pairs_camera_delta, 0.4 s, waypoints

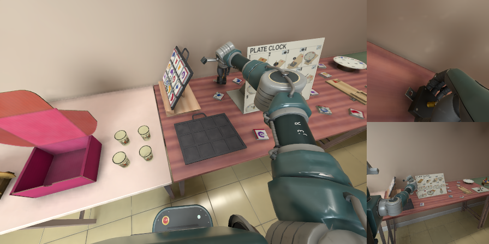R 235 -270 767, 21 63 75, 16 -78 60, 50, tips 16 14 124, 20 79 125, 4 79 125, -13 77 121, -27 75 109. Base. Head -5 52. Camera 476, 0 -62 -79

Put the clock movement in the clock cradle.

position x=+1 y=-2 z=-3 grip=-15 thumb thumb_x=+0 thumb_y=+30 thumb_z=-7 index index_x=+0 index_y=-17 index_z=-3 middle middle_x=+0 middle_y=-9 middle_z=-2 ring ring_x=+0 ring_y=-4 ring_z=-1 little little_x=+0 little_y=+0 little_z=+0 | base forward=+0 left=+0 turn_left=+0.0
